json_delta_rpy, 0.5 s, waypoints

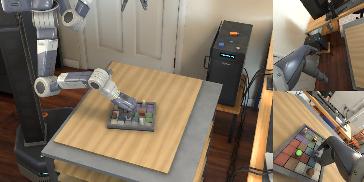R 394 -521 47, 2 2 -100, 96 -27 2, 9, tips 15 29 124, 15 61 126, 7 45 63, -10 43 56, -22 42 51. L 506 14 294, 0 0 -100, -100 0 0, 96, tips 15 12 123, 21 -106 124, 4 -106 125, -13 -107 122, -28 -104 102. Base. Camera 231 -1713 1130, 13 78 -62, 99 -17 0

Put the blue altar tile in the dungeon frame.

{"right": {"position": {"x": 0.0, "y": 0.6, "z": -2.3}, "grip": 0.09, "thumb": {"thumb_x": -0.1, "thumb_y": -1.0, "thumb_z": -0.1}, "index": {"index_x": 0.0, "index_y": 1.2, "index_z": 0.0}, "middle": {"middle_x": 0.0, "middle_y": 0.0, "middle_z": -0.1}, "ring": {"ring_x": -0.3, "ring_y": -0.4, "ring_z": 0.3}, "little": {"little_x": 0.4, "little_y": -0.2, "little_z": 0.2}}, "left": {"position": {"x": 0.2, "y": 0.0, "z": -0.2}, "rotation": {"roll": -0.1, "pitch": -0.1, "yaw": 0.0}}, "base": {"forward": 0.1, "left": 0.2, "turn_left": 0.0}}
